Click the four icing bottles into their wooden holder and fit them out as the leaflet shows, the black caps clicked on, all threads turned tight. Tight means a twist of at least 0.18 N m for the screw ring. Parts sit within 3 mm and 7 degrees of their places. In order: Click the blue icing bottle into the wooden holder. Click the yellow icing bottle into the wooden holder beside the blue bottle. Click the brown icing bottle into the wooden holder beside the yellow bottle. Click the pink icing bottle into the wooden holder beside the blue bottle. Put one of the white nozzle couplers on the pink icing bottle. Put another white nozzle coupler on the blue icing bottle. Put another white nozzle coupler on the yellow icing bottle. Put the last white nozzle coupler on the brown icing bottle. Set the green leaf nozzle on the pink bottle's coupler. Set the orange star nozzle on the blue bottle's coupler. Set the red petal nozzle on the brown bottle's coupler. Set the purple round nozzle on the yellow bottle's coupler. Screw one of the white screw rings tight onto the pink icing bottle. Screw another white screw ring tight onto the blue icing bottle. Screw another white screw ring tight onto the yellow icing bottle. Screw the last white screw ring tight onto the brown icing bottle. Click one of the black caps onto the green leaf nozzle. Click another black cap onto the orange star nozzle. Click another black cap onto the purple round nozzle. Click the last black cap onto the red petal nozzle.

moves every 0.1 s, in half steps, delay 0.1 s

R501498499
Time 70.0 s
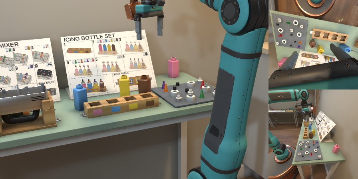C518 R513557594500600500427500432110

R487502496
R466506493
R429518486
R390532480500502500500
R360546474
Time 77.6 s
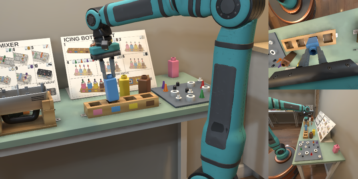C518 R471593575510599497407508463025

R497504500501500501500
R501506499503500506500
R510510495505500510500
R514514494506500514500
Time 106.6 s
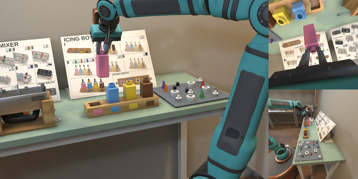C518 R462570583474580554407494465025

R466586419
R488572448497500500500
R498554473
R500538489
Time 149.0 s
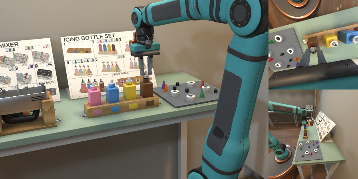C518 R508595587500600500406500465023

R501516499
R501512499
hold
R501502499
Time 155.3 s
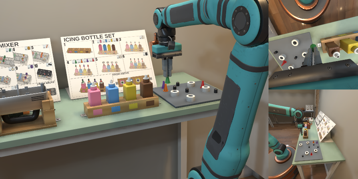C518 R526595583501600500406501465007

R341450445
R341450448
R340452449
R337456452
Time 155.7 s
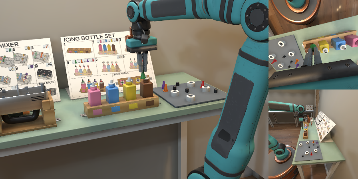C518 R501586575501600501406501465007

R337458455
R336464462
R343472472
R367488488
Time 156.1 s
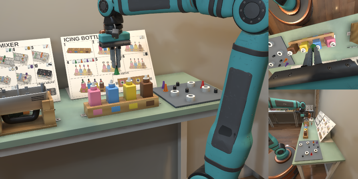C518 R476580568501600500406501465007

R395502504
R437516509
R468524508
R490526502
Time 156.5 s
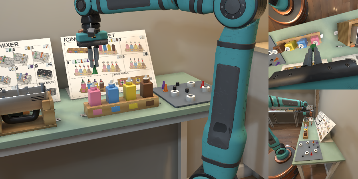C518 R457579567501600500406501465007

R500522500
R501516499
R501512499
hold
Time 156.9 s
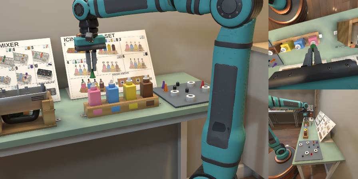C518 R455583568500600500406500465007

hold
hold
R503498500
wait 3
R503510497
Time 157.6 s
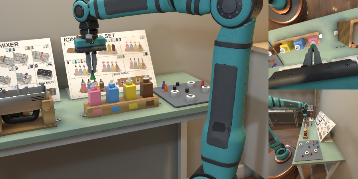C518 R455584568500600500406500465007

R503520497
R503530497
R503530497
R501526499
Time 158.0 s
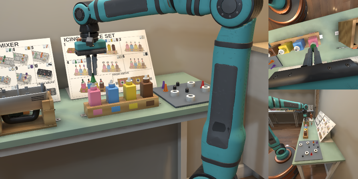C518 R456588567500600500406500465007

R501520499
R501512499
hold
hold
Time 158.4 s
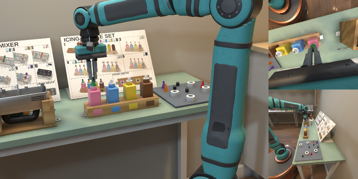C518 R456591567500600500406500465007

R501500499500500500513
hold
hold
hold
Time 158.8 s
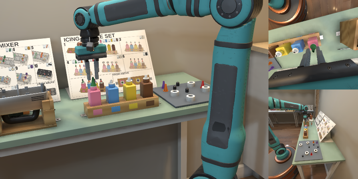C518 R456591567500600500406500465020

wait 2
R503480500
R507466504
R525460517
R551470536
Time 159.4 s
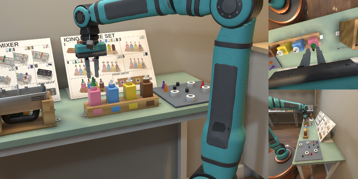C518 R456588568500600500406500465020

R586488563
R614504583
R631516597
R640522602
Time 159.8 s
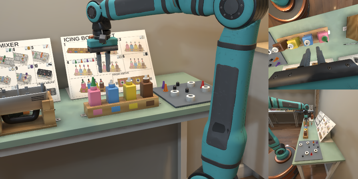C518 R471587579500600499406499465020

R641528604
R643532605501500499503
R643536605
R641538604
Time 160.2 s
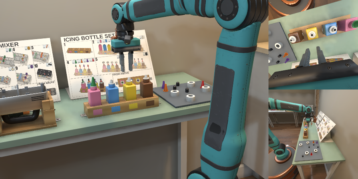C518 R494592596499600499406499465023

R641544604
R640546602
R635550601
R628554594
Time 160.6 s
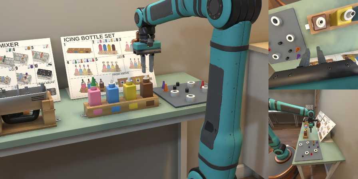C518 R513598610499600499406499465023

R606556580
R581556559
R548548534
R525540515
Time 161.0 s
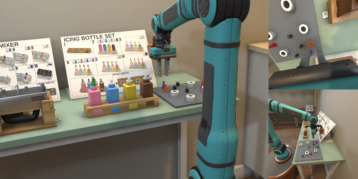C518 R529607623499600499406499465023

R509530503
R501524499
R499516499
R499512499
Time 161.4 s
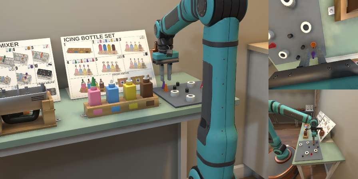C518 R531612624500600499406500465023

hold
hold
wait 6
R500506497
R500514497
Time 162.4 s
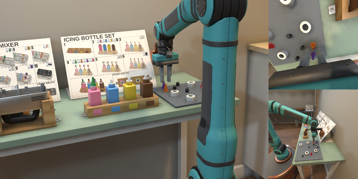C518 R531614624500600500406500465023

R500522497
R500522497
hold
hold
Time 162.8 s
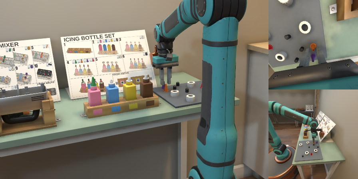C518 R531617624500600500406500465023

hold
R500498497500500500477
hold
hold
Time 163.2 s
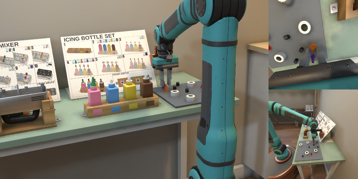C518 R531618624500600500406500465008

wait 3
R495482493
R487464485
R462438465
R437422444
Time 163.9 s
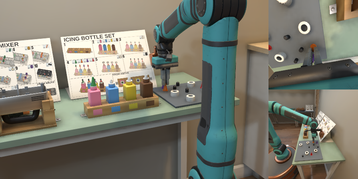C518 R530616623500600499406500465007

R414412423
R399410409
R390412401
R386414400
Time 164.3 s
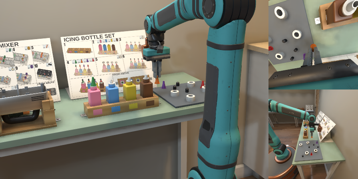C518 R517602611501600500406501465007

R384418398
R384420395
R383424394
R381428393
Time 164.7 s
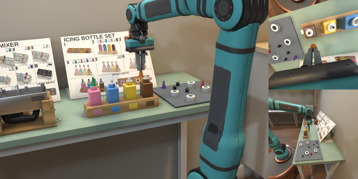C518 R498589596501600500406501465007

R383436397
R390446404
R409468418
R433488437
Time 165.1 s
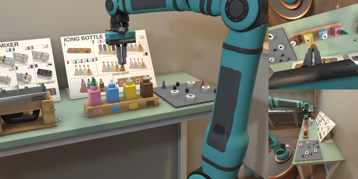C518 R480579580501600500406501465007

R459510462
R481520482
R494526495
R500524497
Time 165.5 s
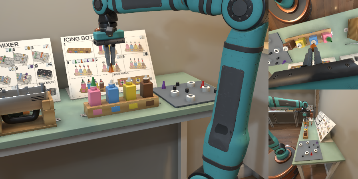C518 R473580574500600500406500465007

R501518499
R501512499
hold
hold
